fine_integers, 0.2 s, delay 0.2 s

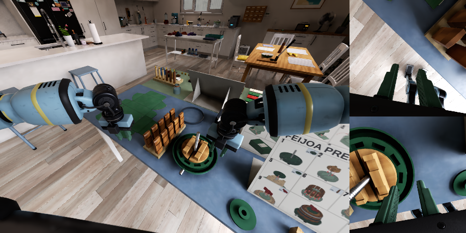R 467 -137 151, 1 0 -100, -49 -87 0, 31. L 474 266 171, 0 0 -100, 6 -100 0, 31. Base. Camera 184 8 586, 73 9 -67, 12 -99 0
46673,-13666,15067,-30357,8029,-78,3126,47409,26596,17135,31360,945,72,3103,0,0,0

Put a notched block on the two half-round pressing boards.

46726,-13520,15069,-30373,8033,-77,3126,47451,26713,17047,31343,946,59,3103,1762,4798,-1403
